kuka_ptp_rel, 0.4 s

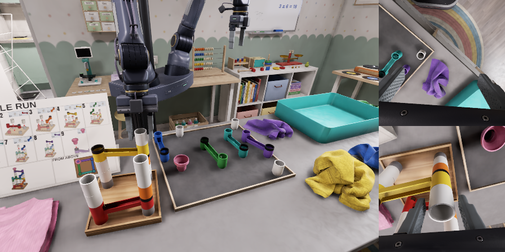R joints 11 28 -33 99 -7 30 16, 399 -513 980, 17 -20 -97, 76 65 0, 48. L joints -27 25 -4 85 -17 80 28, 431 99 1178, 0 0 -100, 0 100 0, 110. Torso joints 591. Base. Camera 794 -842 1298, -48 72 -50, 83 56 1

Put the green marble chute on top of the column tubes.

R: PTP_REL {A1 -0.73, A2 -0.90, A3 -0.42, A4 -0.10, A5 -0.38, A6 1.06, A7 0.24}
R: GRIP(48.3)
